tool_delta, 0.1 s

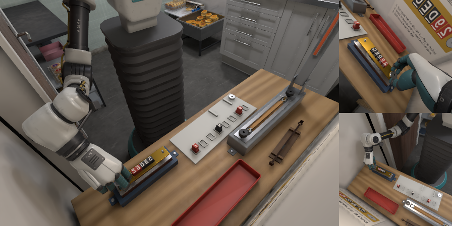R -174 476 207, 4 100 -2, 87 -4 -49, 18, tips 15 32 125, 25 65 125, 6 65 125, -10 41 57, -21 41 52. Base. Camera 551, -6 73 68, 100 8 0

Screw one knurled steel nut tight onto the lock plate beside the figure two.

R501501498500500500485t504537481i496481493m500484493r499501499l500501499
